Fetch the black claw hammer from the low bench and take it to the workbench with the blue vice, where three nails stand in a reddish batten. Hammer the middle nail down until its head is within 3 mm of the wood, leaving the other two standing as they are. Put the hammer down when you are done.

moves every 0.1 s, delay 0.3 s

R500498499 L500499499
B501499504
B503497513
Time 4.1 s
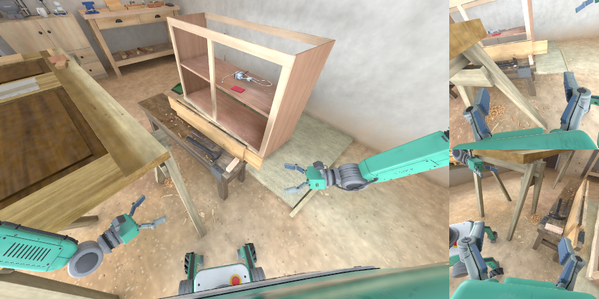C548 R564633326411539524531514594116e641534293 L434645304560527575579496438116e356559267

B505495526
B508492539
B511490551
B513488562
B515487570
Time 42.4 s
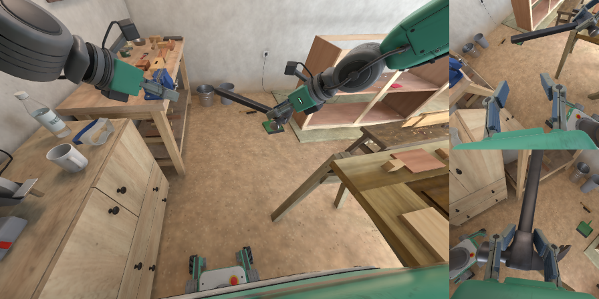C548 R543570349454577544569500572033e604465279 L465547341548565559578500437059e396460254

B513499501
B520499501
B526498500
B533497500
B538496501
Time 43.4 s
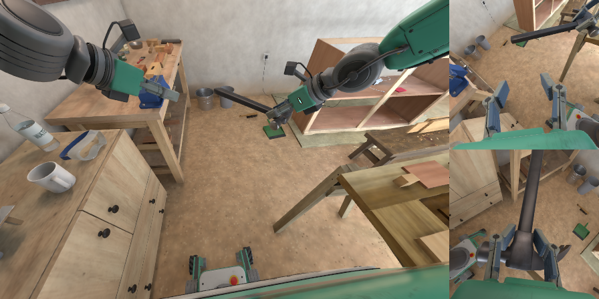C548 R543569350454577545569500572033e605465278 L465547341548564559578500437059e397460254

B567494502
B569494502
B572494502
B575493502
B576493502
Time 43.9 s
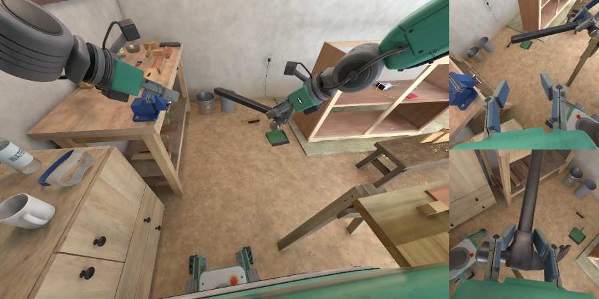C548 R543569349454577544569500572033e605465277 L465547341548564559578500437059e397460253

B577493502
B578493502
B579493502
B578493502
B576493502
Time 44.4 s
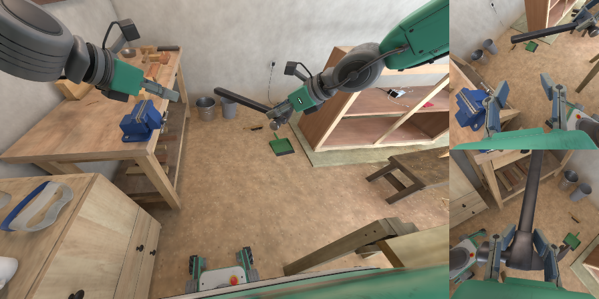C548 R543570349454577544569500572033e605465276 L465547341548564559578500437059e397460252

B575493502
B573494502
B570494501
B567494501
B564494502
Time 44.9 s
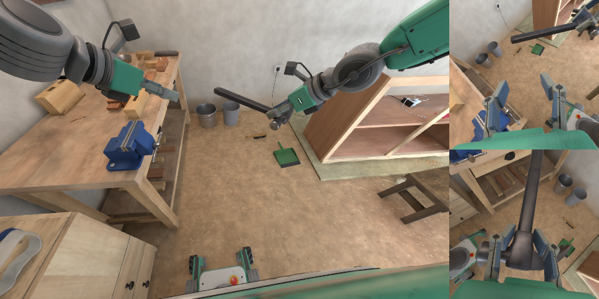C548 R543570349454577544569500572033e605465276 L465547341548564559578500437059e397460252

B560495502
B555495501
B551496501
B546496501
B540496501
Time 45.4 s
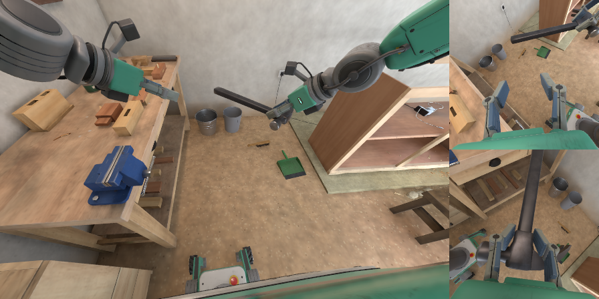C548 R543570349454577544569500572033e605465277 L465547341548564559578500437059e396460253

B534497501
B529497501
B523498501
B516498500
B509500500
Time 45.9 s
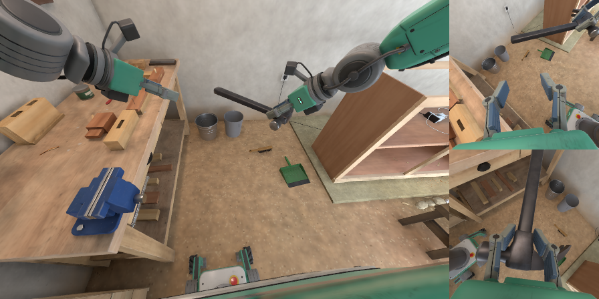C548 R543570349454577544569500572033e605465278 L465547341548564559578500437059e396460254

B504499501
B506497505
R499496497 B513493511
B522488519
B531483526
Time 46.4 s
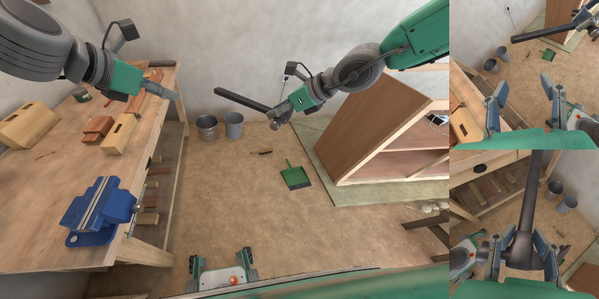C548 R543569349454577544569500572033e605465280 L465547341548564559578500437059e396460256

B540478533
B547475539
B553473544
B558471549
B562470552
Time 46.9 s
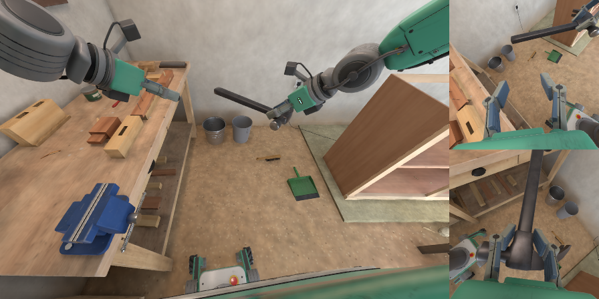C548 R543569350454577544569500572033e606465277 L465547342549564559578500437059e397460256

B564469554
B566468554
B565468554
B564469553
B560470551
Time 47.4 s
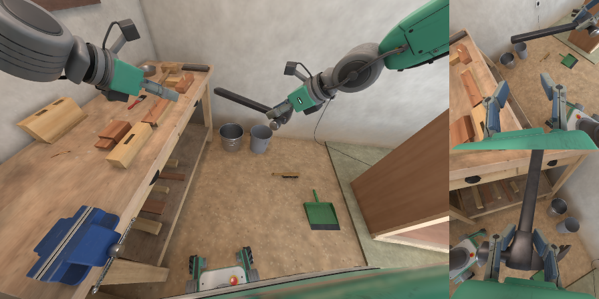C548 R543570349454577544569500572033e604465275 L465547341548564559578500437059e395460255

B556471547
B551474543
B545477538
B538480532
B529484525
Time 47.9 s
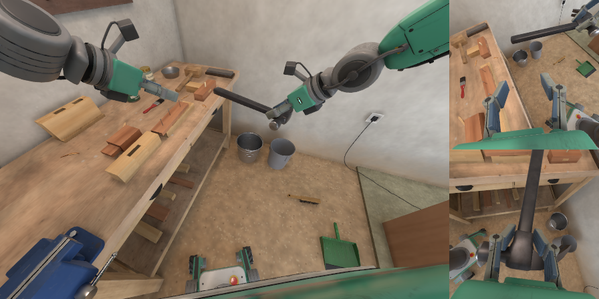C548 R542570349454577544569500572033e603465275 L464547341548564559578500437059e395460254

B521489517
B512494510
hold
hold
hold
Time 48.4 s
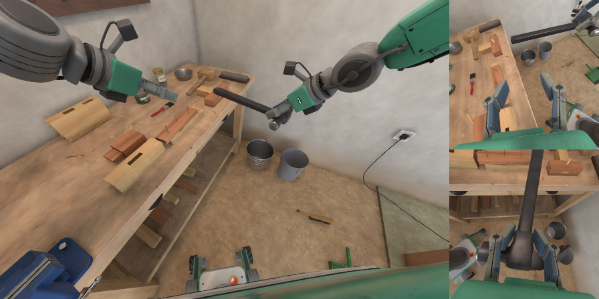C548 R542570349454577544569500572033e603465278 L464547341548565559577500437059e394460254

hold
hold
hold
hold
hold
